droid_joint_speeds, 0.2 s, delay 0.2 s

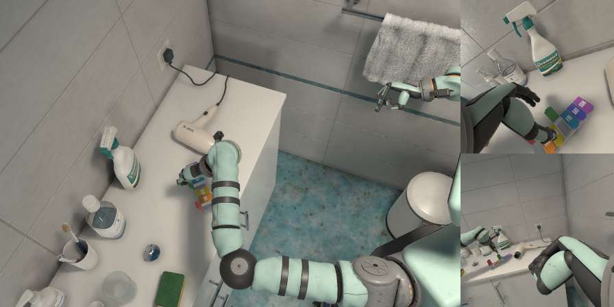R joints 70 61 -28 120 -110 57 -121, 488 -33 260, -19 84 -51, 96 28 10, 0, tips 18 37 68, 15 39 104, 5 37 63. L joints 71 82 -48 88 -163 115 -113, 591 494 110, 20 -6 -98, -17 -99 3, 56, tips 13 -5 105, 18 -74 106, 3 -74 105. Torso joints 171. Camera 29 556 1195, 47 -15 -87, -40 -91 -6

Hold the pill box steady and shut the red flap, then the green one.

[0.01, 0.00, 0.00, 0.00, 0.00, 0.01, 0.00, 1.00, 0.000, 0.000, 0.000, 0.000, 0.000, 0.000, 0.000, 0.000, 0.000, 0.53, -0.63, -0.81, -0.95, 0.08, 0.07, -0.14, 0.29, 0.000, 0.000, 0.000, 0.000, 0.000, 0.000, 0.000, 0.000, 0.000, -0.003]
